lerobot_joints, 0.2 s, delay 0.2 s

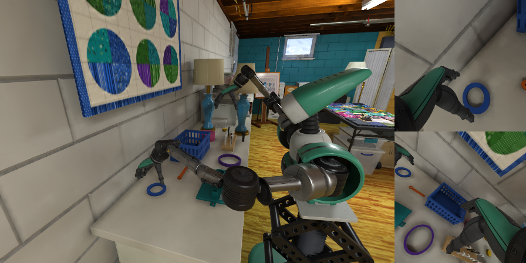R joints 144 62 -87 108 97 -98 48, 441 -229 330, 0 0 -100, 100 0 0, 96, tips 15 -12 123, 21 106 124, 4 106 125, -13 107 122, -28 104 102. L joints 101 35 -86 66 78 -59 19, 711 184 68, 2 0 -100, -97 25 -2, 96, tips 15 12 123, 21 -106 124, 4 -106 125, -13 -107 122, -28 -104 102. Torso joints 207. Base. Camera 303 800 548, 28 -90 -34, -96 -29 -1
{"right_j1.pos": 144.4, "right_j2.pos": 61.5, "right_j3.pos": -86.8, "right_j4.pos": 108.4, "right_j5.pos": 96.7, "right_j6.pos": -98.3, "right_j7.pos": 47.6, "right_grip.pos": 100, "right_thumb_x.pos": 14.9, "right_thumb_y.pos": -12.0, "right_thumb_z.pos": 123.1, "right_index_x.pos": 21.1, "right_index_y.pos": 105.6, "right_index_z.pos": 124.2, "right_middle_x.pos": 3.9, "right_middle_y.pos": 106.3, "right_middle_z.pos": 125.3, "right_ring_x.pos": -12.6, "right_ring_y.pos": 106.7, "right_ring_z.pos": 121.6, "right_little_x.pos": -28.2, "right_little_y.pos": 104.3, "right_little_z.pos": 102.2, "left_j1.pos": 101.3, "left_j2.pos": 35.3, "left_j3.pos": -85.7, "left_j4.pos": 65.9, "left_j5.pos": 77.6, "left_j6.pos": -58.9, "left_j7.pos": 18.6, "left_grip.pos": 100, "left_thumb_x.pos": 15.1, "left_thumb_y.pos": 12.0, "left_thumb_z.pos": 123.1, "left_index_x.pos": 21.1, "left_index_y.pos": -105.7, "left_index_z.pos": 124.2, "left_middle_x.pos": 4.0, "left_middle_y.pos": -106.2, "left_middle_z.pos": 125.3, "left_ring_x.pos": -12.5, "left_ring_y.pos": -106.9, "left_ring_z.pos": 121.5, "left_little_x.pos": -28.1, "left_little_y.pos": -104.4, "left_little_z.pos": 102.2, "t1.pos": 207.4, "forward.pos": 0.0, "left.pos": 0.0, "turn_left.pos": 0.0}

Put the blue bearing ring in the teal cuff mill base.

{"right_j1.pos": 144.5, "right_j2.pos": 61.5, "right_j3.pos": -86.8, "right_j4.pos": 108.4, "right_j5.pos": 96.7, "right_j6.pos": -98.3, "right_j7.pos": 47.6, "right_grip.pos": 100, "right_thumb_x.pos": 14.9, "right_thumb_y.pos": -12.0, "right_thumb_z.pos": 123.1, "right_index_x.pos": 21.1, "right_index_y.pos": 105.6, "right_index_z.pos": 124.3, "right_middle_x.pos": 3.9, "right_middle_y.pos": 106.3, "right_middle_z.pos": 125.3, "right_ring_x.pos": -12.6, "right_ring_y.pos": 106.7, "right_ring_z.pos": 121.6, "right_little_x.pos": -28.2, "right_little_y.pos": 104.3, "right_little_z.pos": 102.2, "left_j1.pos": 98.4, "left_j2.pos": 36.7, "left_j3.pos": -86.6, "left_j4.pos": 69.8, "left_j5.pos": 74.5, "left_j6.pos": -56.3, "left_j7.pos": 22.3, "left_grip.pos": 100, "left_thumb_x.pos": 15.1, "left_thumb_y.pos": 12.0, "left_thumb_z.pos": 123.1, "left_index_x.pos": 21.1, "left_index_y.pos": -105.7, "left_index_z.pos": 124.2, "left_middle_x.pos": 4.0, "left_middle_y.pos": -106.2, "left_middle_z.pos": 125.3, "left_ring_x.pos": -12.5, "left_ring_y.pos": -106.9, "left_ring_z.pos": 121.5, "left_little_x.pos": -28.1, "left_little_y.pos": -104.4, "left_little_z.pos": 102.2, "t1.pos": 207.4, "forward.pos": 0.1, "left.pos": 0.0, "turn_left.pos": 0.0}
